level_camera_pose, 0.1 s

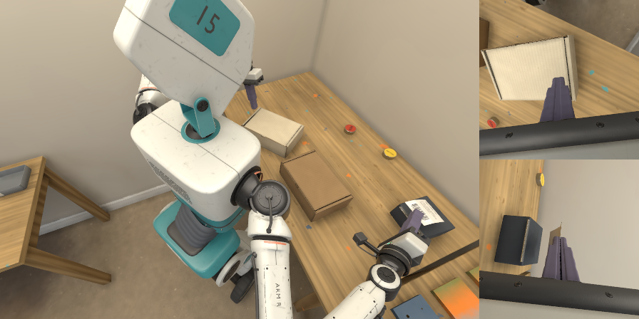R 477 634 253, 71 18 68, 20 -98 5, 0. L 30 651 793, 21 97 -16, -77 26 58, 0. Base. Camera 794, -4 80 60, 100 6 0
R619658313571518568520402505000 L507663448521597484423526558000 B500500500

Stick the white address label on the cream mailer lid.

R619659313571518568520402505000
